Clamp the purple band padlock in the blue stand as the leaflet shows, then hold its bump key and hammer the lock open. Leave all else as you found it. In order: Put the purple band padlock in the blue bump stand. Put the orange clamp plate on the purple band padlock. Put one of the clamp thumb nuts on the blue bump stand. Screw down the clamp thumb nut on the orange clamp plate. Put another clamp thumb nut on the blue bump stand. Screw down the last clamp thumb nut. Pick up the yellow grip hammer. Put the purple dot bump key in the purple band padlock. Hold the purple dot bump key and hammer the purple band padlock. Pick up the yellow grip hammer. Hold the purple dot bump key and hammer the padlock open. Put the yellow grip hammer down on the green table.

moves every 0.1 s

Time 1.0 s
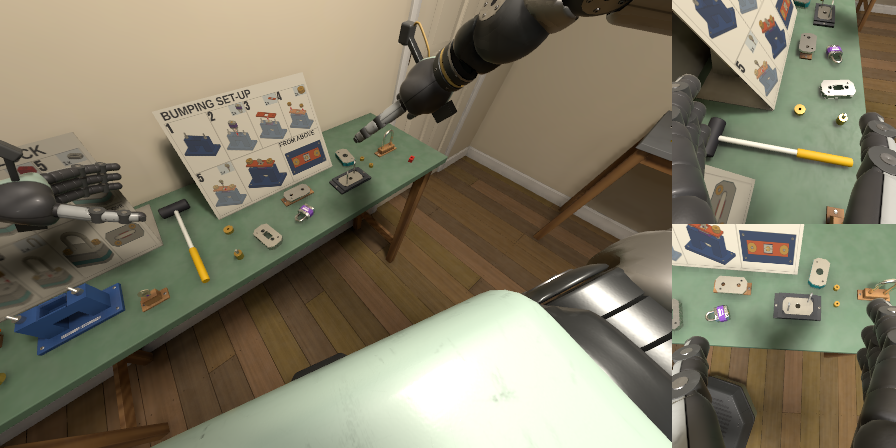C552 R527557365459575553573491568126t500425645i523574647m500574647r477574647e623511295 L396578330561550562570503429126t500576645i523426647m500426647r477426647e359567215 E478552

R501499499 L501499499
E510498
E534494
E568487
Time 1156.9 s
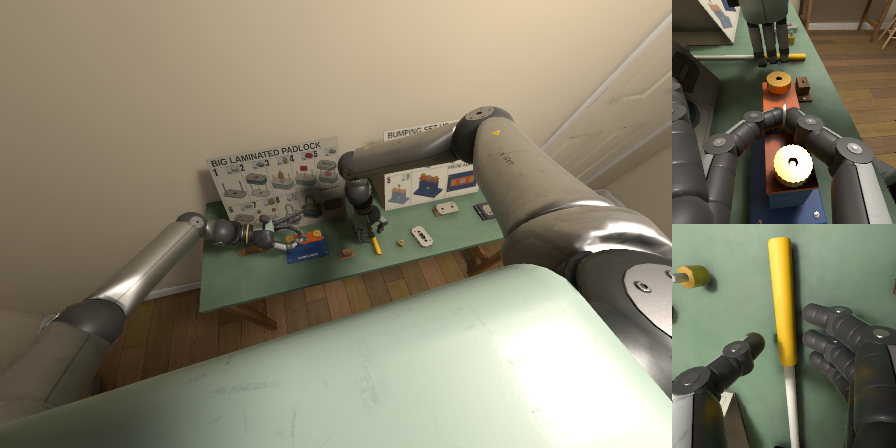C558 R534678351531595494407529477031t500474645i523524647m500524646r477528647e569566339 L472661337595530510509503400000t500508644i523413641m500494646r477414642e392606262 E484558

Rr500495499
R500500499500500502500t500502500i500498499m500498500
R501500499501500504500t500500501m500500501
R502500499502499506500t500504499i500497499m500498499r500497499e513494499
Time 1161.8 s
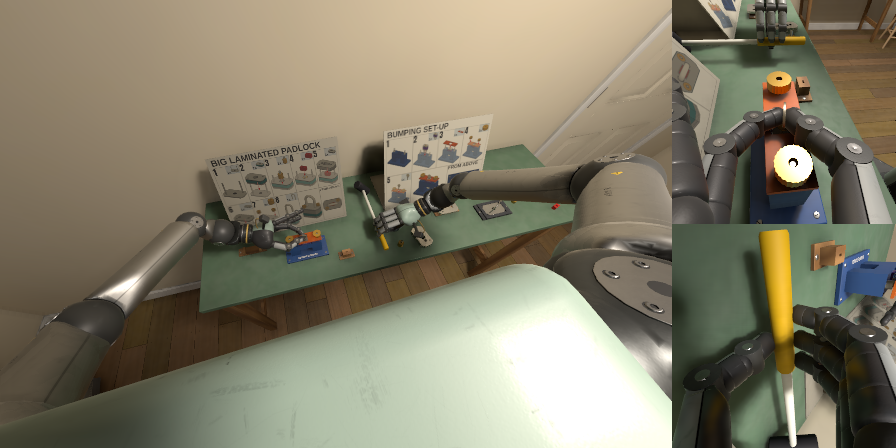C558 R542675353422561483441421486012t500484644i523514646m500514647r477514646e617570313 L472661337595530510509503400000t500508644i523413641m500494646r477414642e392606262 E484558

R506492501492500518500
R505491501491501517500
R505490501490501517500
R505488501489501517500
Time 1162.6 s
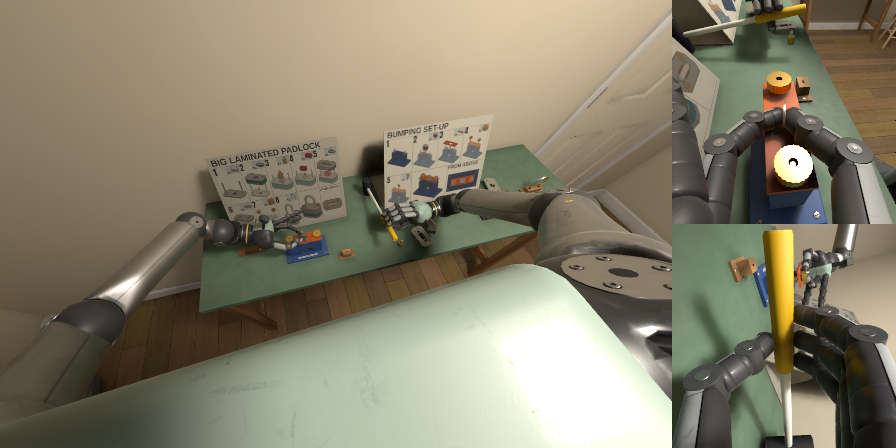C558 R546664354403509476487402514012t500484644i523515647m500514647r477513646e609588311 L472661337595530510509503400000t500508644i523413641m500494646r477414642e392606262 E484558

R505474477498500514500
R504474466502499509500
R503477460505498504500
R502480459506497502500
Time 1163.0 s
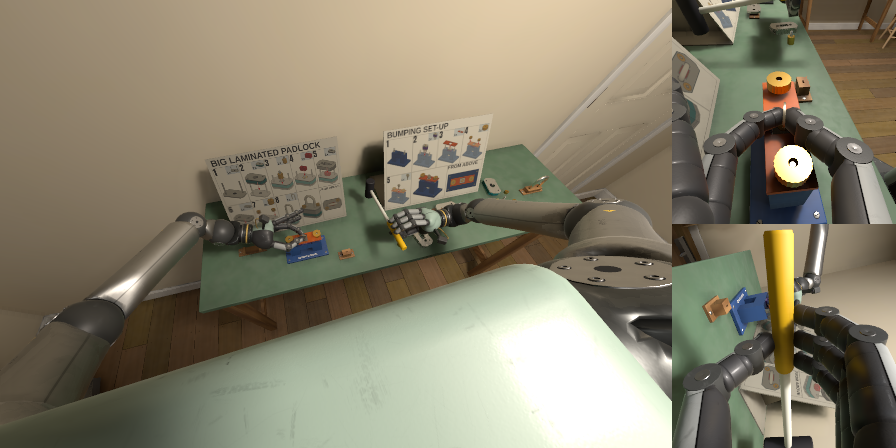C558 R548654340403499474498401511012t500484644i523515647m500514647r477513646e620584302 L472661338595530510509503400000t500507644i523413641m500494646r477414642e392606262 E484558

R502482463506497502500
R502484467505498502500
R501486471504498501500
R501487474504498501500
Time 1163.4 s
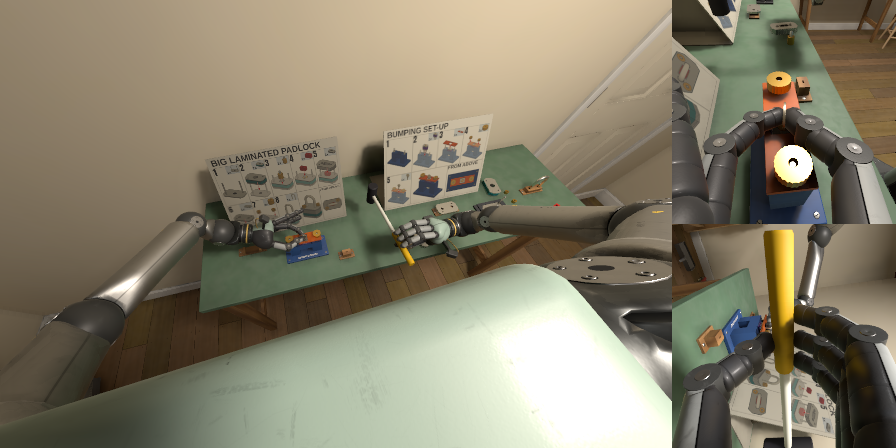C558 R549648326404499471500400505012t500484644i523515647m500514647r477513646e628576295 L472661338595530510509503400000t500507644i523413641m500494646r477414642e392606262 E484558

R501489478503498501500
R501491482502498501500
R500493486502499501500t500521490i500486494m500487495r500490496
R500496492502499501500
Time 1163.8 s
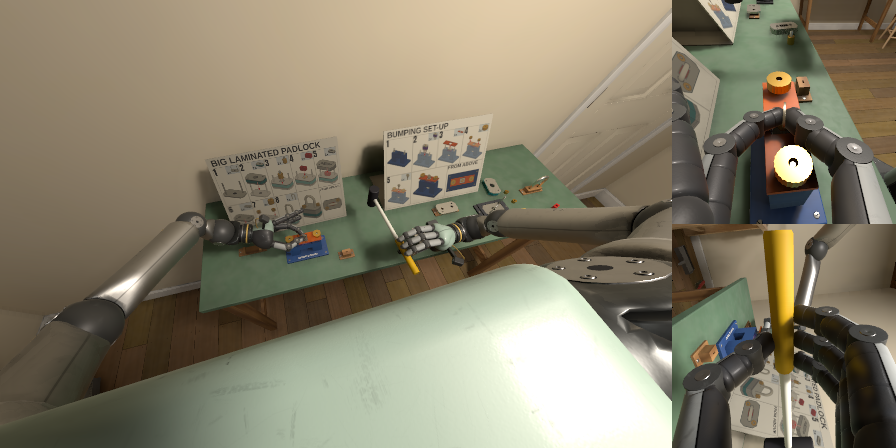C558 R550644319405499470501400502012t500484644i523515647m500514647r477513646e631571292 L472661338595530510509503400000t500508644i523413641m500494646r477414642e392606262 E484558

hold
hold
hold
R490498493502500500500
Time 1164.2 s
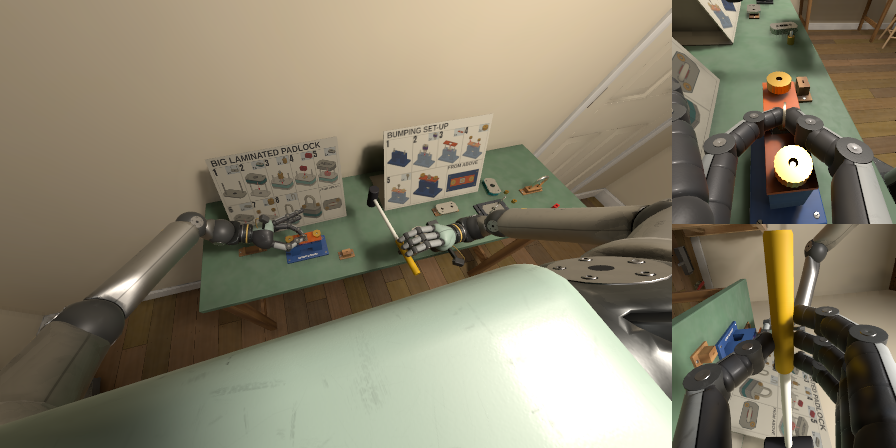C558 R550644319405499469501400501012t500484644i523515646m500514647r477513646e631571292 L472661338595530510509503400000t500508644i523413641m500494646r477414642e392606262 E484558

R481498488
R474497484503500500500
R469497481503500500500
R462497476503499501500
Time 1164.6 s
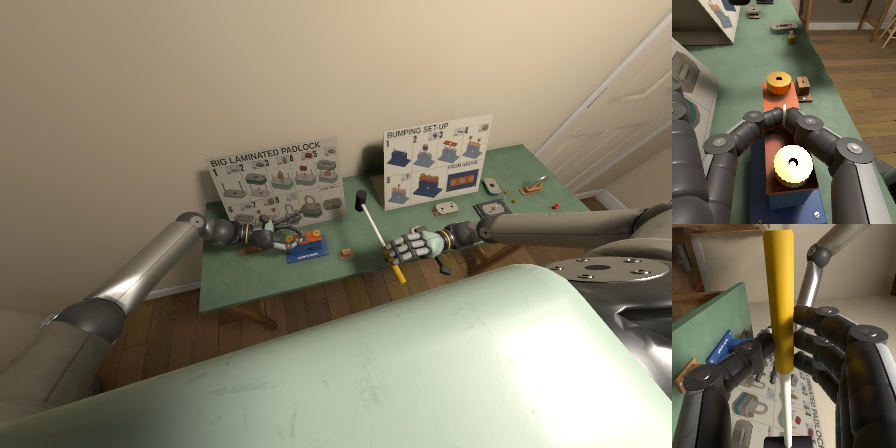C558 R538644312405500469501400498012t500484644i523515646m500514647r477513646e632571291 L472661338595530510509503400000t500508644i523413641m500494646r477414642e392606262 E484558

R458497474503499501500
R457496473504500501500e495508504
R458495473504500501500e494509505
R459495473503500501500e493512504
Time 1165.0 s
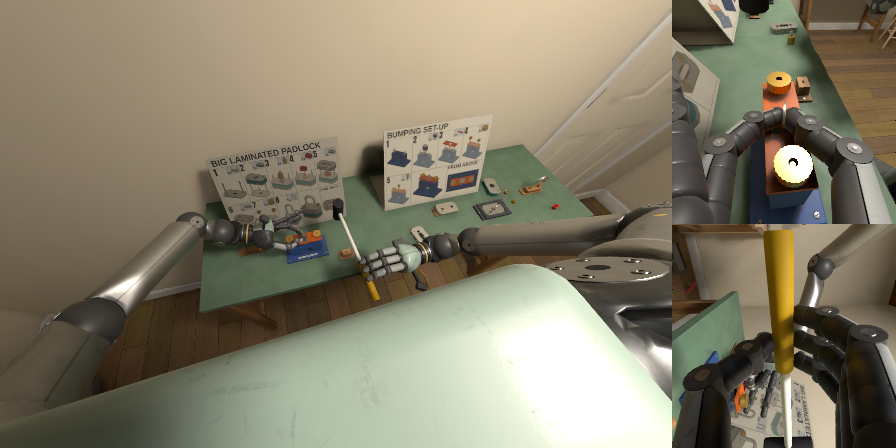C558 R519643301405499468503400494012t500484644i523515646m500514647r477513646e630575293 L472661338595530510509503400000t500508644i523413641m500494646r477414642e392606262 E484558

R460496474503500501500e492515504
R464498479e491516505
R468500484502501501500e489517506
R472502489
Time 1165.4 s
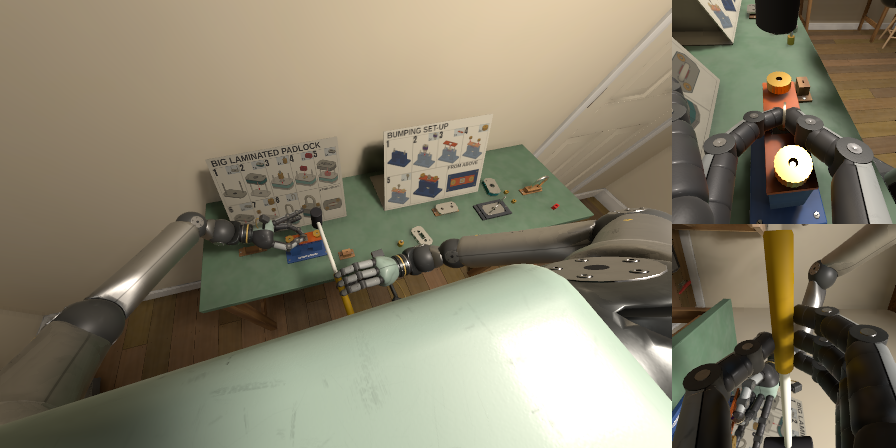C558 R504642293405499469504400491012t500484644i523515646m500514647r477513646e626582295 L472661338595530510509503400000t500508644i523413641m500494646r477414642e392606262 E484558

R475504492
R479504494
R485502495
R492500497
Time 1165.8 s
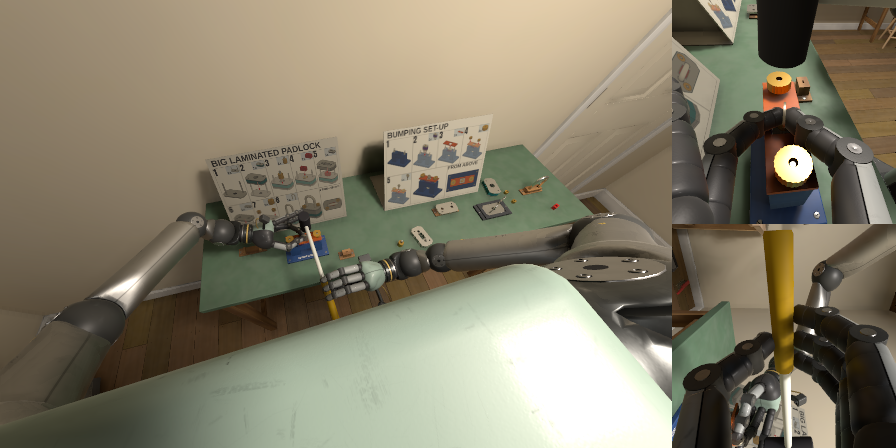C558 R496644290405499469504401491012t500484644i523515646m500514647r477513646e622588297 L472661338595530510509503400000t500508644i523413641m500494646r477414642e392606262 E484558

hold
hold
Lt500485492i500499499m500524486r500501500
R499499499 Lt500495498m500509496
Lt500501500i500499500m500500501r500499500
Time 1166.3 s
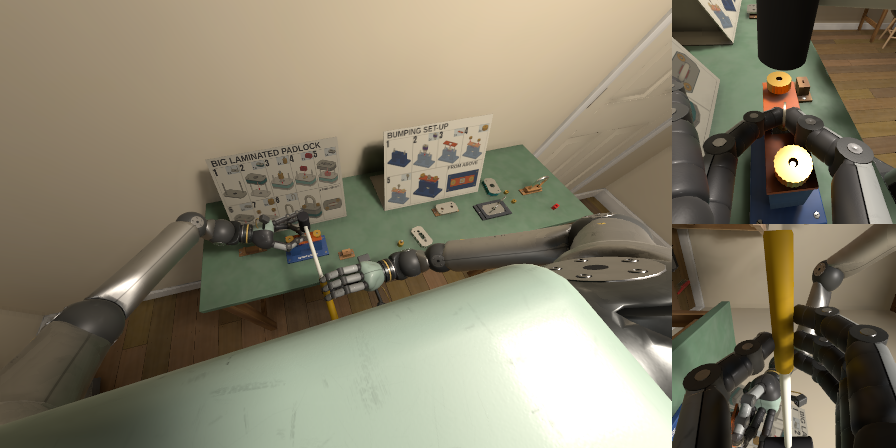C558 R496644291405499469504400491012t500484644i523515646m500514647r477513646e621588297 L472661338595530510509503400000t500508644i523415642m500494646r477415642e392606262 E484558

Lm500499500
Lt500500499
Lt500500499m500499499
Lt500502499i500501501m500498499
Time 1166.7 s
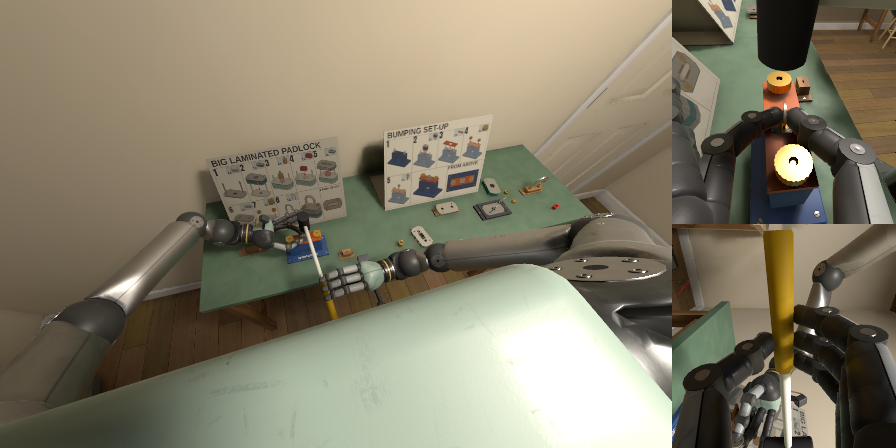C558 R496644291405499469504400491012t500484644i523515646m500514647r477513646e621588297 L472661338595530510509503400000t500510644i523413641m500492646r477413641e392606262 E484558

Lt500506500i500495497m500494500r500495497
Lt500507500i500490493r500491493
Lt500505501i500493495r500492494
L500499498500499500500t500502501i500495496r500493495
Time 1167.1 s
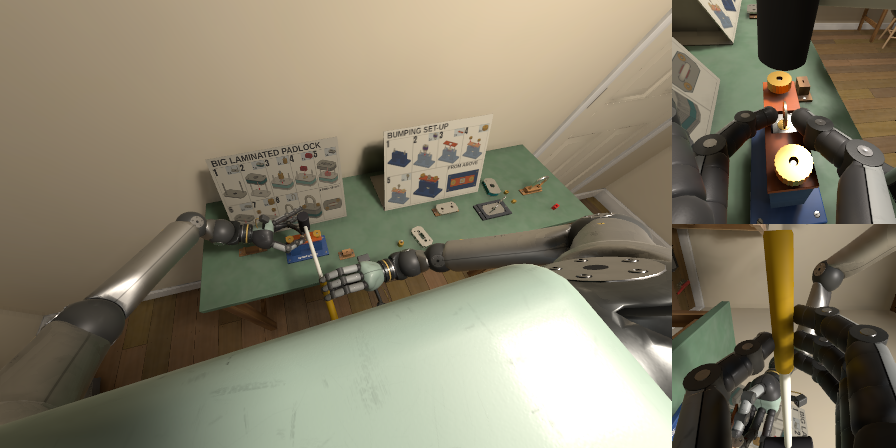C558 R496644291405499469504400491012t500484644i523515646m500514647r477513646e621588297 L472661338595530510509503400011t500516644i523406636m500487646r477409639e392606262 E484558

L500499497500493500500i500495496r500488490
L500499496500487500500i500494495
L500499495500484500500i500494494r500493494
L500499495500485500500e495512463
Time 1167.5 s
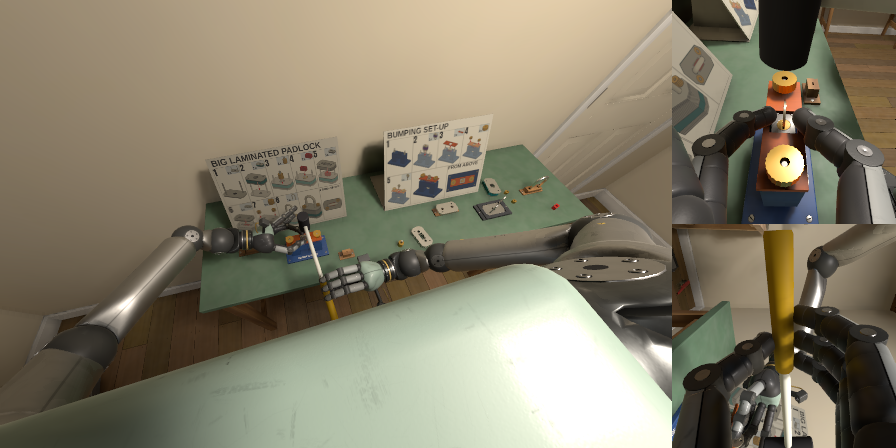C558 R496644291405499469504400491012t500484644i523515646m500514647r477513646e621588297 L472661337592531524525503403012t500516645i523401632m500486646r477401632e390611250 E484558

L500499497500490500500i500496496r500496496
Li500496496
R500500500 Li500496496
Lr500498498
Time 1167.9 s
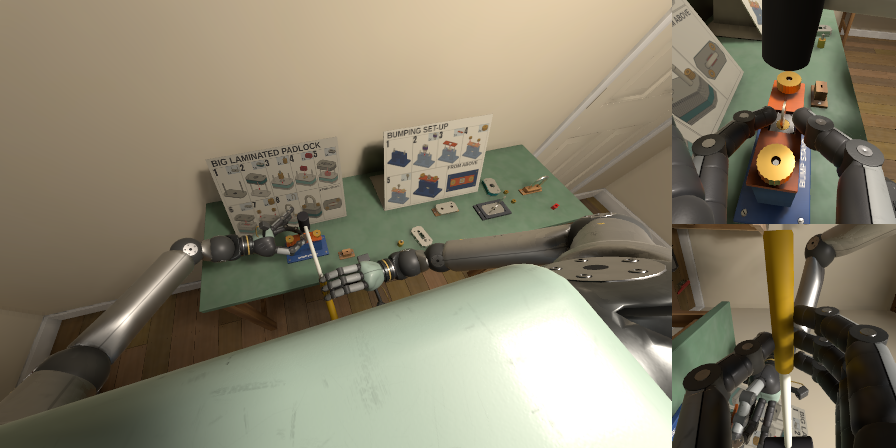C558 R496644291405499469504400491012t500484644i523515646m500514647r477513646e621588297 L472661337589531532533503406012t500516645i523401633m500486646r477401632e389613244 E484558

hold
hold
Li500496496
L500499498
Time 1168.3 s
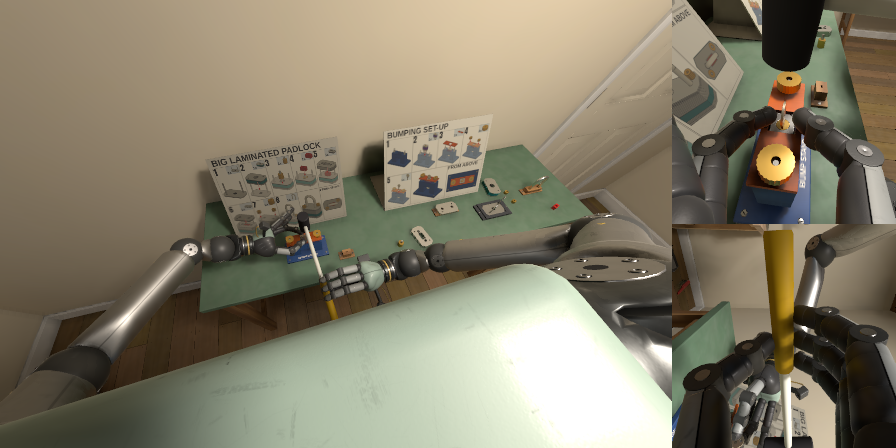C558 R496644291405499469504401491012t500484644i523515646m500514647r477513646e621588297 L472661337590531532533503406012t500516645i523402633m500486646r477401632e389613244 E484558

hold
hold
L499501499502500493500i500496496
L497502499504500488500
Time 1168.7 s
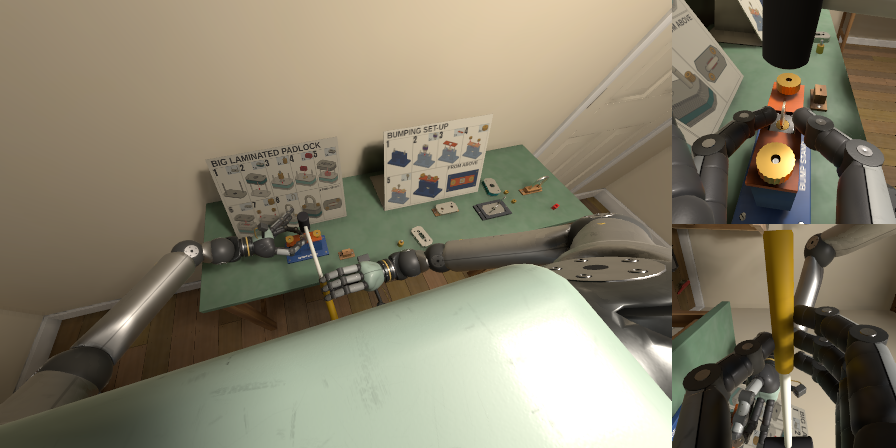C558 R496644291405499469504400491012t500484644i523515646m500514647r477513646e621588297 L472661337591524533533502406012t500516645i523402633m500486646r477401632e390614244 E484558

L497501499503500491500
Li500493494
hold
Li500496496
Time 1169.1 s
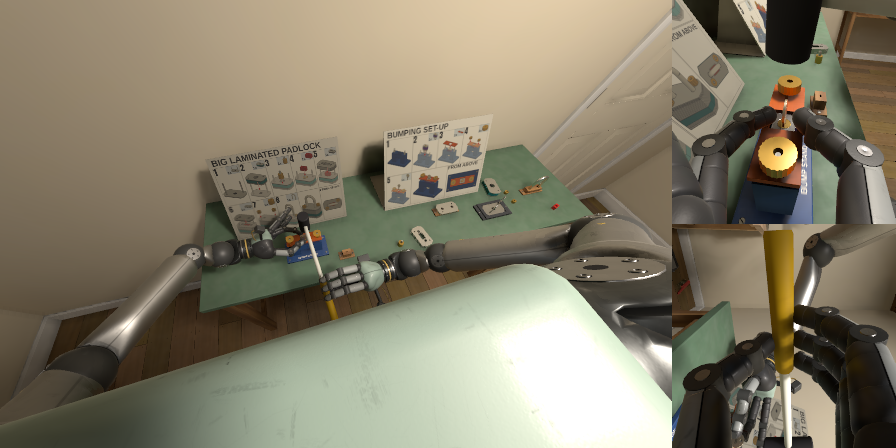C558 R496644291405499469504400491012t500484644i523515646m500514647r477513646e621588297 L471661337592519533533502406012t500516645i523397629m500486646r477401632e391615244 E484558

Li500499499
hold
L500499500i500497497
Li500497498
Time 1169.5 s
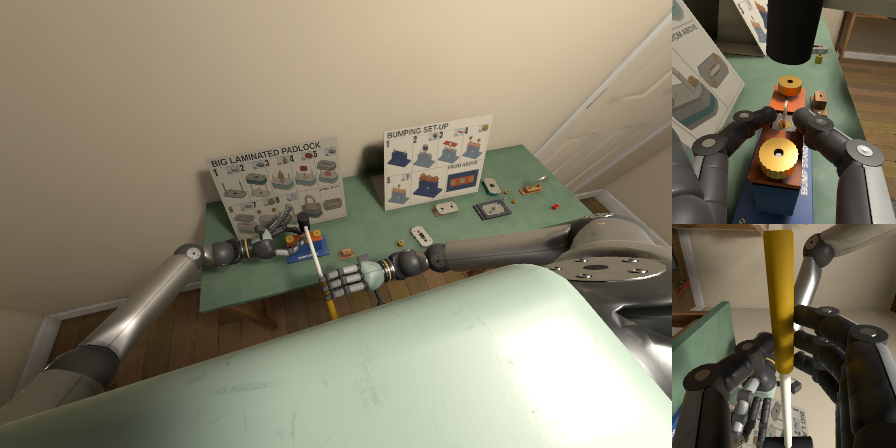C558 R496644291405499469504400491012t500484644i523515646m500514647r477513646e621588297 L472661337592519533533502406012t500516645i523399631m500486646r477401632e391615244 E484558

hold
L500500499i500499499
hold
hold
L499499498
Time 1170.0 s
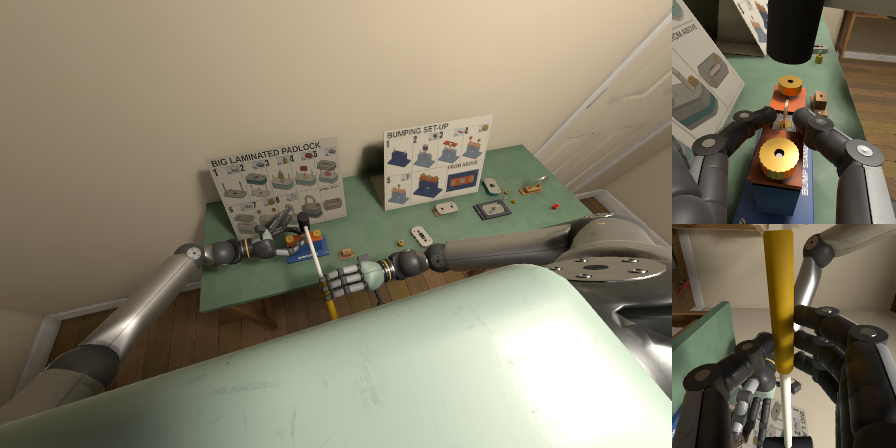C558 R496644291405499469504400491012t500484644i523515646m500514647r477513646e621588297 L472661337592519533533502406012t500516645i523397629m500486646r477401632e392615244 E484558

L499498498t500499500
L499498498500501500500
hold
hold
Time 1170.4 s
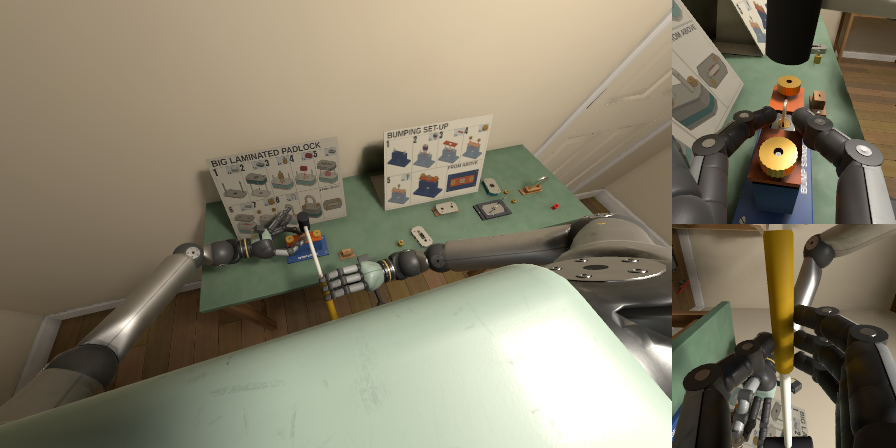C558 R496644291405499469504400491012t500484644i523515646m500514647r477513646e621588297 L471661337593519532533502405012t500516645i523397629m500486646r477401632e391614245 E484558

hold
Lt500496500m500503500r500496497
Lt500495500m500504500
Lt500495500m500505500
Lt500495500m500505500
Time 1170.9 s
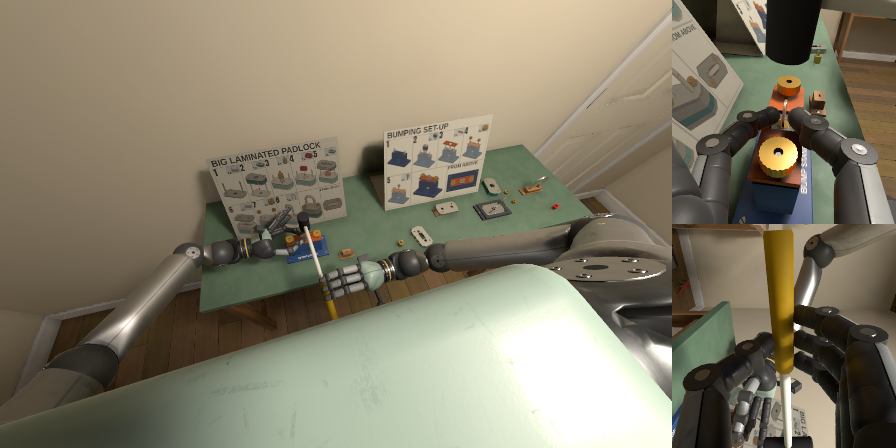C558 R496644291405499469504400491012t500484644i523515646m500514647r477513646e621588297 L471661337593519532533502405004t500512645i523397629m500489646r477398630e391614245 E484558

Lt500495500m500505500
Lt500495500m500505500
Lt500495498i500501501m500507497r500501501
Lt500488493i500504504m500519489r500504503
